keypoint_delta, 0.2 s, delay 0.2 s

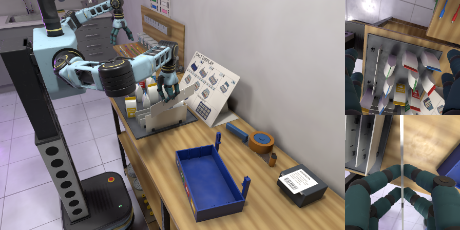R -23 528 886, -1 100 3, 71 3 -70, 0, tips 19 -6 129, 19 6 131, -19 6 130, -19 -6 131. L -326 457 1486, 0 100 0, 76 0 64, 112, tips 19 66 131, 19 -66 131, -19 -66 131, -19 66 131. Base. Camera 768, -1 57 82, 100 1 0

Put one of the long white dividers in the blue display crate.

R569510393526501502491500490t500520488i500465474m500466474r500535473 L500500500500500500500500500i500500500 B500500500
